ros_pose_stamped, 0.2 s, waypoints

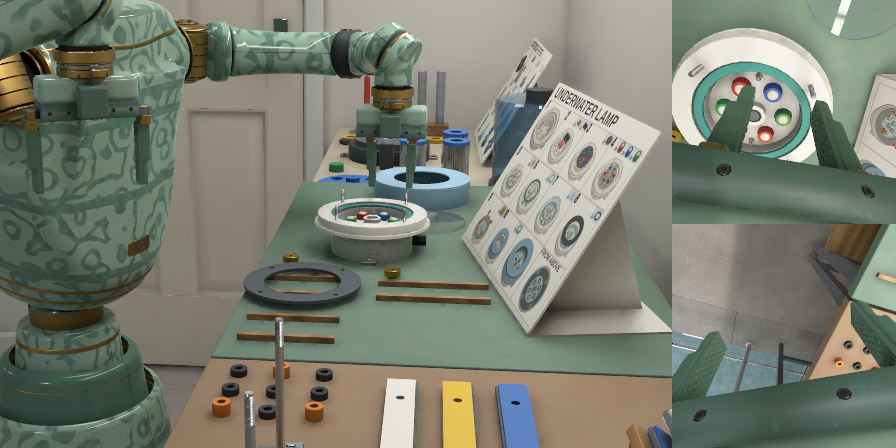R 358 -371 1037, -1 0 -100, 67 75 -1, 110. L 522 197 927, 0 0 -100, 96 28 0, 50. Base. Camera 1089 -1316 1319, -39 88 -28, 91 40 0
right_pose: {position: {x: 0.3580, y: -0.3715, z: 1.0374}, orientation: {x: -0.356, y: -0.934, z: 0.003, w: 0.003}}
right_gripper: {position: 0.1100}
left_pose: {position: {x: 0.5222, y: 0.1971, z: 0.9267}, orientation: {x: 0.601, y: 0.800, z: 0.000, w: 0.001}}
left_gripper: {position: 0.0496}
base: {forward: 0.0000, left: 0.0000, turn_left: 0.000}

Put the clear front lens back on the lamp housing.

right_pose: {position: {x: 0.3581, y: -0.3709, z: 1.0375}, orientation: {x: -0.356, y: -0.934, z: 0.003, w: 0.003}}
left_pose: {position: {x: 0.5319, y: 0.2522, z: 0.9382}, orientation: {x: 0.594, y: 0.805, z: 0.000, w: 0.001}}
base: {forward: -0.0001, left: 0.0000, turn_left: 0.000}
